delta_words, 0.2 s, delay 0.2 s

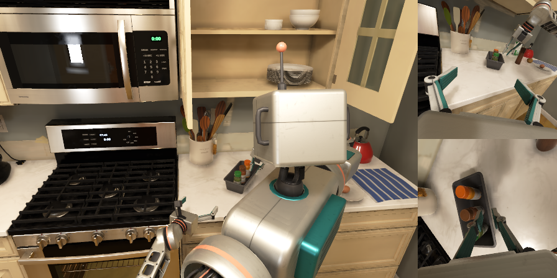R 256 759 1222, -10 90 41, 83 31 -47, 26. L -30 753 929, 42 12 90, 91 0 -42, 144. Camera 875, 0 43 90, 100 -1 0

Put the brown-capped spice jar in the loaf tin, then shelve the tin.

R left 4 down 18 away 2 tipaway 0 L right 0
